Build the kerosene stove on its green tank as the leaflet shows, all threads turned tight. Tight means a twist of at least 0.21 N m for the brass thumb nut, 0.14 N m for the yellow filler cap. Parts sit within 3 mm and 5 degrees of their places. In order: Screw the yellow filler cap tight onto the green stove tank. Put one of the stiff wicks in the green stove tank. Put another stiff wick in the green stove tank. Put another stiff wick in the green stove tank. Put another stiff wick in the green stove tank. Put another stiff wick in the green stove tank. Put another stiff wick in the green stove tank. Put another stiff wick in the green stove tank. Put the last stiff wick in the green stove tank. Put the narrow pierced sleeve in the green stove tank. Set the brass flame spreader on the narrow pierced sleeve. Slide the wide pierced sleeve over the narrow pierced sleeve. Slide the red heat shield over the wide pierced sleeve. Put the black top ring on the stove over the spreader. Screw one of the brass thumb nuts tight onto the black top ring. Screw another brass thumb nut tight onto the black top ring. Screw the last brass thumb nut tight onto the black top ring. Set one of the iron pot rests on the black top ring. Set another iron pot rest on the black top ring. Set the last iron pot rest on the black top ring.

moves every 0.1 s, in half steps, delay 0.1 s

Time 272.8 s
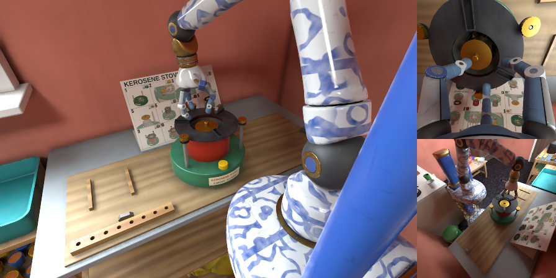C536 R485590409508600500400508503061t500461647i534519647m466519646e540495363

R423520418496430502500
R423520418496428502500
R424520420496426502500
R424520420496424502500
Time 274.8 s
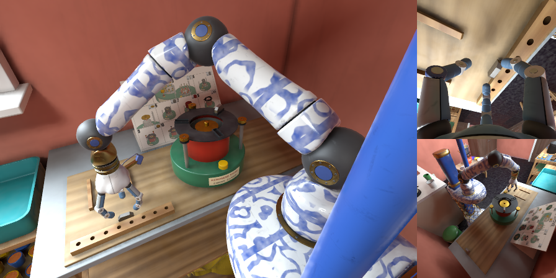C536 R433636353500600499537499407062t500461647i534519647m466519646e500528373

R500512500500500500500
R500524500
R500530500
R501528499t500503500i497499500m502499500
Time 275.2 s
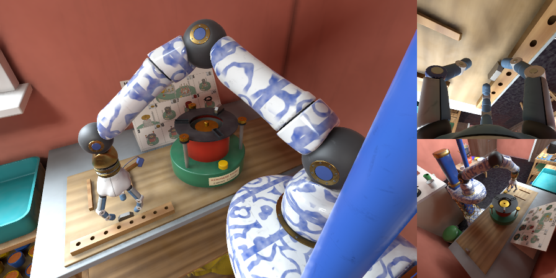C536 R433639353500600499537499407062t500461647i534519647m466519646e499529373

R501518496t500503499i496498499m503498499
R503506494t500508498i491495498m509495498
R503500494t500502500i498499500m501499500
Rt500506499i494497499m506497499
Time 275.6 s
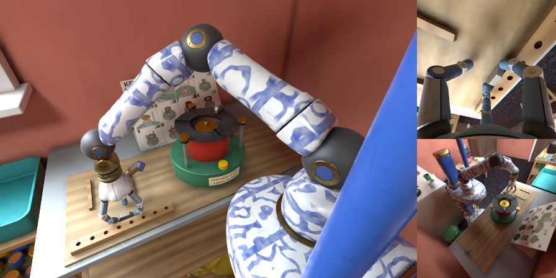C536 R434643352500600499537499407051t500466646i529516646m471517645e497531373

Rt500497501i503503501m498502501
Rt500501501i501502501
Rt500505501
Rt500511500
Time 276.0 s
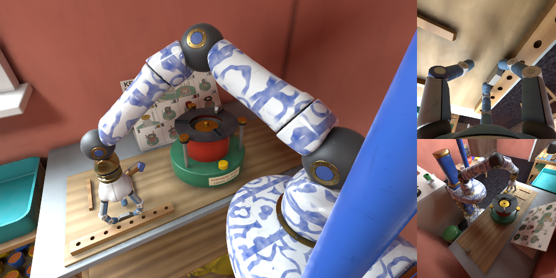C536 R434642352500600499537499407052t500466647i529516646m469518646e497531373

Rt500502500i497499500m503498500
Rt500504498i490495498m510494498
Rt500507496i483491495m517490495
Rt500512495i481490493m519489493
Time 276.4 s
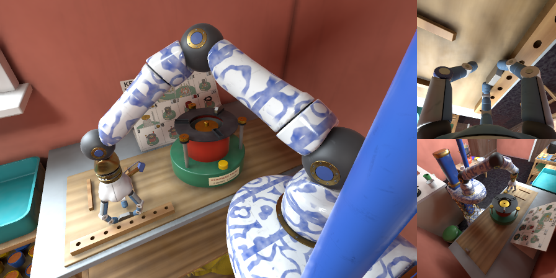C536 R434643352500600499537499407044t500474646i527514646m471515646e497531373

Rt500509497
Rt500504499
hold
hold
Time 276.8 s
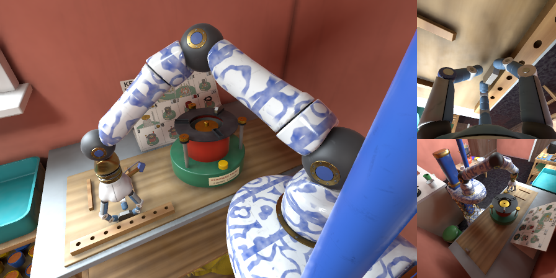C536 R434643352500600499537499407033t500484642i526508645m472509646e497531373

hold
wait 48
R501496501
R501478501500502500500
R503454500500506500500
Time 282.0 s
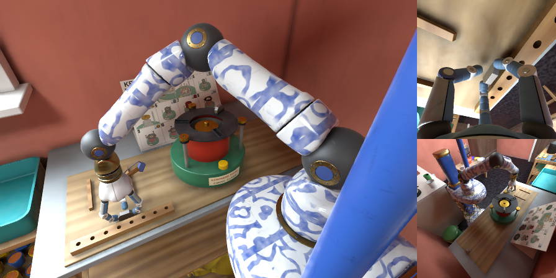C536 R434642352500600499537499407033t500484642i526508645m472509646e497531373

R506424500499516501500
R510402504499526501500
R523392507499534501500
R537394513500540500500
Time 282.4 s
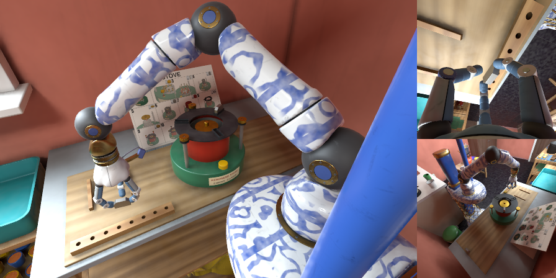C536 R435625353498600498524499403033t500484642i526508645m472509646e503522371

R555404517499544499500
R572416522497546500500
R588436529497550500500e594432480
R601454532497552500500e595438473
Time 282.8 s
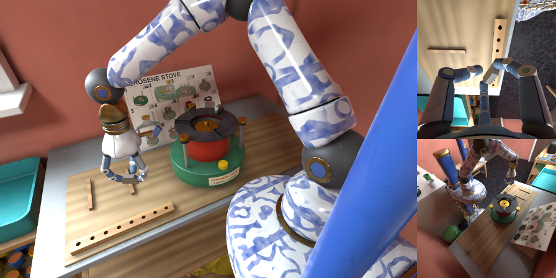C536 R447606357497600498493498400033t500484642i526508645m472509646e518506367

R604468538497554500500
R605472542497554500500
R603476548496554499500
R601476552496554499500
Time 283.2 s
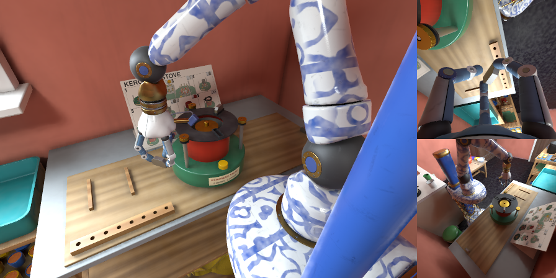C536 R468599365495600498456496410033t500484642i526507645m472509645e538494359

R597476559496552499500
R593474564497550500500
R591474570497546500500
R589476571497542500500
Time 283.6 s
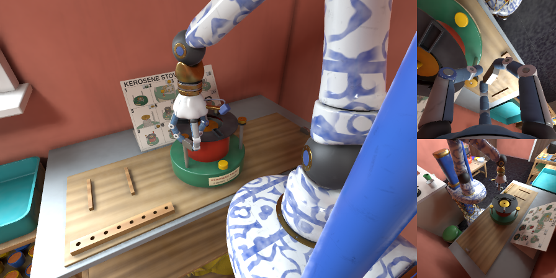C536 R488594378493600498427494432033t500484642i526507645m472509645e549487345

R587476571496538499500
R579480567499532499500
R559498551499522499500
R535516530499512499500
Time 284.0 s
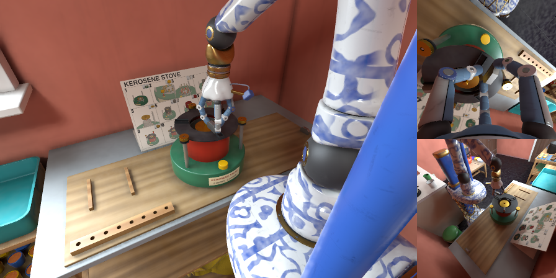C536 R505590392492600498412492453033t500484642i526507645m472509645e552485339

R515518514m518497494
R503506503501502499500
R499500499
hold
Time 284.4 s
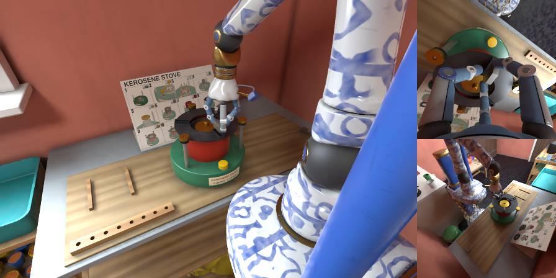C536 R508593395493600497410492457033t500484642i526507645m472509645e554486342

hold
hold
hold
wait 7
R500506500497498497500
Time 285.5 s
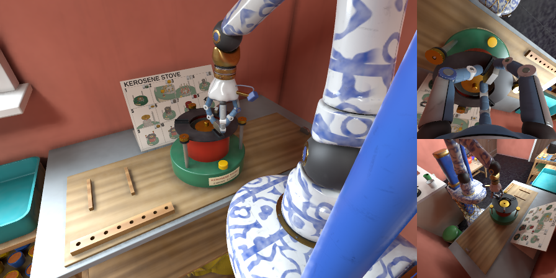C536 R508593395493600497410493456033t500484642i526507645m472509645e554486342

R497512500494498495500
R499516501
R499514501
R500508500
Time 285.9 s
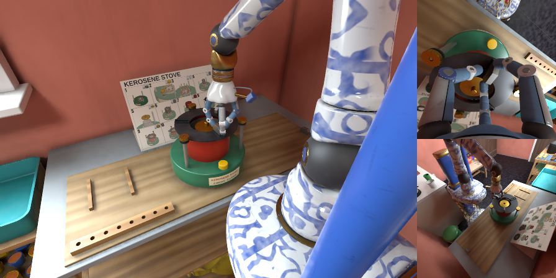C536 R507595395496600494410494456033t500484642i526507645m472509645e554487347

R500502500
hold
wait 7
Rt500499500i485495494m516495494
R500498500t500494502i491499497m510498497
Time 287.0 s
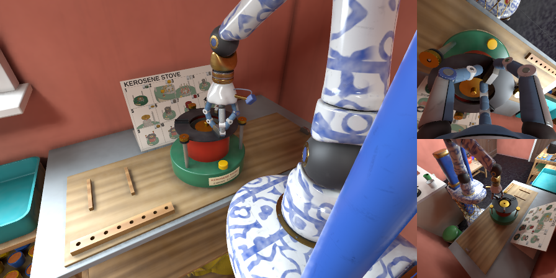C536 R507596395495600495411494456033t500484642i526507645m472509645e555487347

Rt500485504i501505500m501504500
Rt500480504i507509501m494508501
Ri508510501m493508501
Ri507509501m494509501
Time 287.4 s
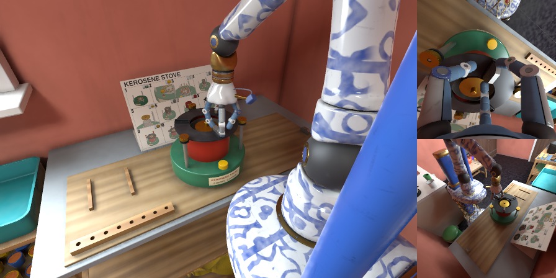C536 R507596395495600495410494456049t500468646i530512646m470513646e555487347

Ri502506500m498505500
Ri499503500m501503500
hold
hold
R493498496503498494500t500504500i496498500m504498500
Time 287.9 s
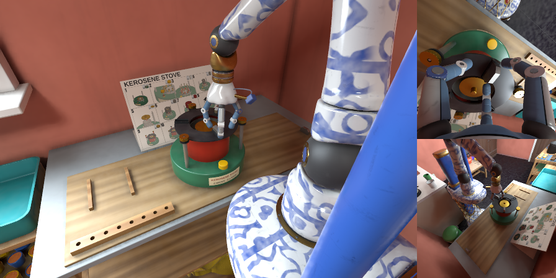C536 R507596395495600495410494456060t500462647i533519646m467519646e555487347

R487498493508498488500
R483500492511498485500t500502500m502498500
R484500491512498487500t500506498i492496498m507496498
R488498495t500501500i499499500m501499500
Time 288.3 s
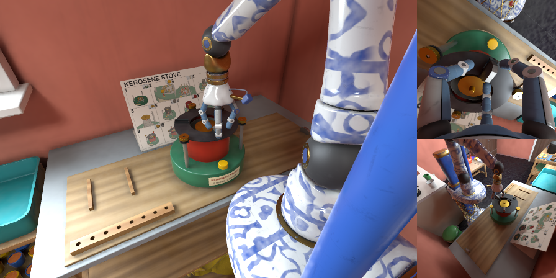C536 R505596394502600499411501455053t500466647i530517646m470518646e553487347

R497498497503500497500t500500501
R500500500t500497501
Rt500502501i499499501m501499501
Rt500508500i493496501m506496501
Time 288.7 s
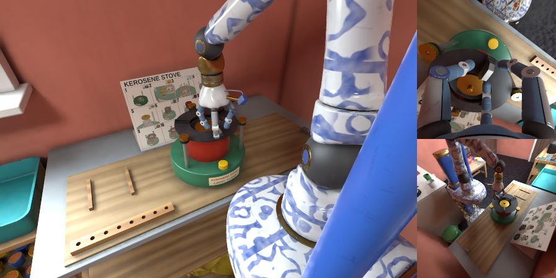C536 R504596393506600502411506454050t500467647i528516646m471517646e551487347

Rt500512500i490494500m510494500
Rt500513500i489494500m511494500
Rt500512500i489494500m511494500
Rt500503499i497498499m503498499
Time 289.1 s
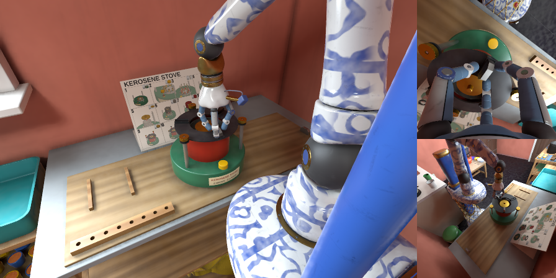C536 R504596393506600502411506454031t500477647i520512647m479512647e551487347

Rt500506497i491495496m508495496
Rt500510495i487492493m512492493
Rt500512495i486491493m514492493
Ri490493495m510494495
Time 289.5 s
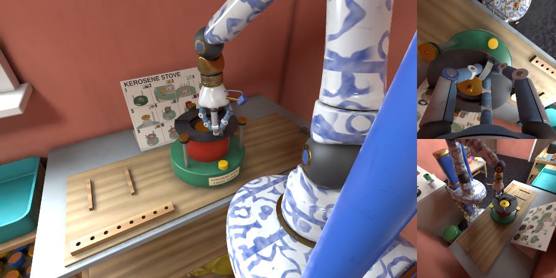C536 R504596393506600502411506454014t500483646i512508645m487508644e551487347

Rt500511495i495493497m505494497
Rt500512495i498493498m502494499
Rm501493499
Ri498492497
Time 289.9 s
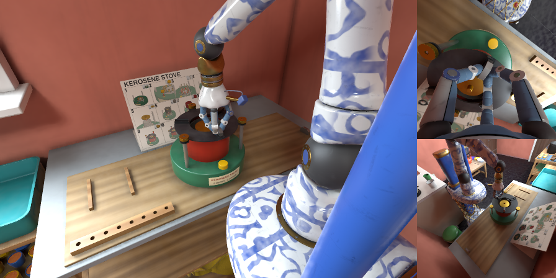C536 R504596393506600502411506454008t500484646i507507644m492507643e551487347

Rt500508496i498495498m502495498
R500498500t500502499i499498499m500499499
R500496500t500499500i501500500m499500500
Rt500499500i501501500m499501500
Rt500499499i502501500m498501500
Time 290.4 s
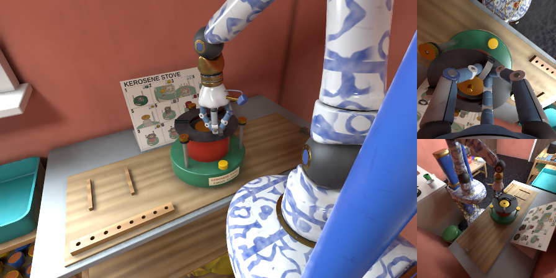C536 R504596393506600502411506454010t500483647i507508644m492508643e551487347

Rt500498499i503501500m497501500
Rt500494500i509504501m493503501
Rt500493500i510504502m491504502
Rt500495500i510503502m491503502
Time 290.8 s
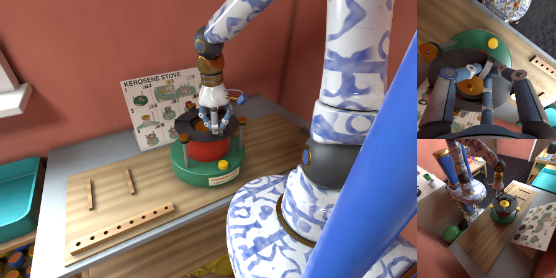C536 R504595393506600502411506454016t500480646i511509644m489509644e551487347

Rt500498500m493502502
hold
R500496500i502501501m497501501
R500482500
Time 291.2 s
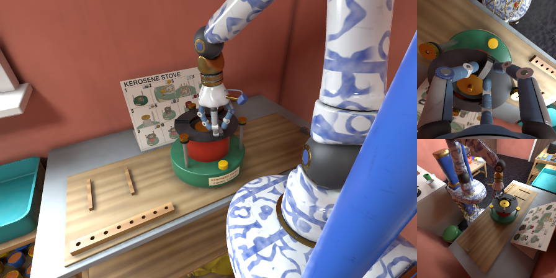C536 R504595393506600502411506454032t500475646i520512646m480512646e551487347

R506466503500504500500t500499500i502501500m498501500
R525456514500518500500
R548458530500532500500i501500500m499500500
R570482545501544499500
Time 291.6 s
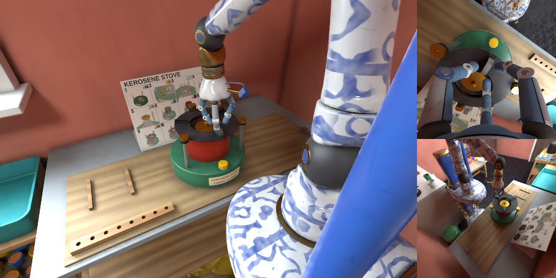C536 R506589394506600502409506459035t500474646i522513646m478513646e552486342

R586508554501552499500
R593522561501560499500
R596524561501566499500
R595524560501570499500e532514545
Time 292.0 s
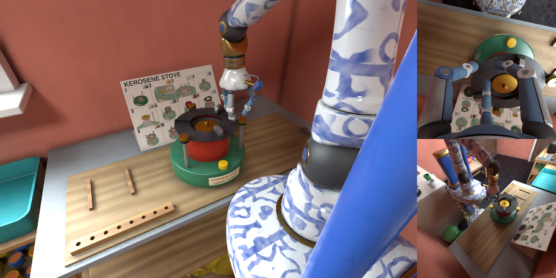C536 R520588404506600501401506488035t500474646i522513646m478513646e555486344

R592522560503574497500
R593522561503578497500
R592522560503582497500
R595524560504584498500
